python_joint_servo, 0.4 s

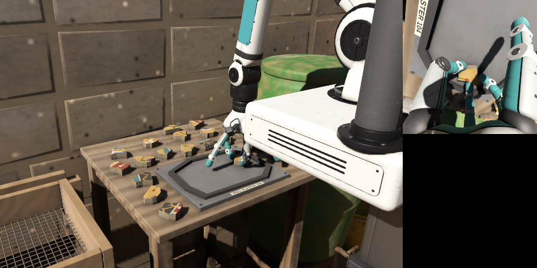R joints 3 37 131 -1 12 22, 425 -17 36, 0 0 -100, 92 -40 0, 37, tips 0 -25 146, 102 -33 138, 16 21 147, -17 22 147, -102 -33 138. Torso joints 790. Base. Camera -282 618 488, 76 -53 -37, -57 -82 1
arm.servo_j([0.047, 0.646, 2.289, -0.014, 0.205, 0.382])
arm.gripper.move(0.037)
arm.move_thumb(0.000, -0.025, 0.146)
arm.move_index(0.102, -0.033, 0.138)
arm.move_middle(0.016, 0.021, 0.147)
arm.move_ring(-0.017, 0.022, 0.147)
arm.move_little(-0.102, -0.033, 0.138)
torso.move(0.790)
base.move(0.000, 0.000, 0.000)

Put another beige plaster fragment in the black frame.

arm.servo_j([-0.001, 0.568, 2.315, -0.016, 0.258, 0.282])
arm.gripper.move(0.059)
arm.move_thumb(0.000, -0.039, 0.146)
arm.move_index(0.110, -0.036, 0.132)
arm.move_middle(0.023, 0.031, 0.146)
arm.move_ring(-0.023, 0.032, 0.147)
arm.move_little(-0.110, -0.036, 0.132)
